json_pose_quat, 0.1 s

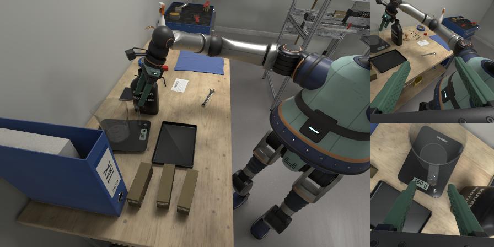R 573 -459 189, 41 -12 -91, -26 -97 1, 56. L 301 106 463, -13 -94 -32, -93 1 36, 80. Camera 780 71 626, -44 -54 -72, -81 59 6
{"right": {"position": [0.573, -0.459, 0.189], "rotation": [0.035, 0.968, -0.126, 0.214], "gripper": 0.056}, "left": {"position": [0.301, 0.106, 0.463], "rotation": [0.504, 0.643, -0.499, 0.288], "gripper": 0.080}}

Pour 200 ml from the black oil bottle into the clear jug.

{"right": {"position": [0.559, -0.452, 0.194], "rotation": [0.047, 0.960, -0.149, 0.233], "gripper": 0.080}}
